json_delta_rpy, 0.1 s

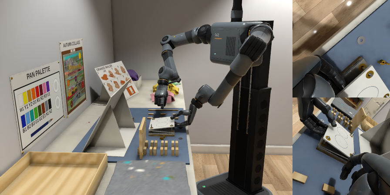R 462 -139 71, 1 -1 -100, 75 67 0, 26, tips 18 17 108, 27 76 109, 6 44 75, -13 40 67. L 522 74 65, 84 -50 -22, 12 -22 97, 12, tips 17 -32 123, 25 -61 125, 6 -59 123, -14 -61 121. Base. Camera 1277 1236 557, -44 -86 -26, -89 46 -2

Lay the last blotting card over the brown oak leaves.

{"right": {"grip": 0.28}, "left": {"position": {"x": 0.3, "y": -0.6, "z": 0.3}, "rotation": {"roll": 2.0, "pitch": 2.9, "yaw": 0.0}, "grip": 0.16, "middle": {"middle_x": 0.0, "middle_y": -1.1, "middle_z": 0.5}}}
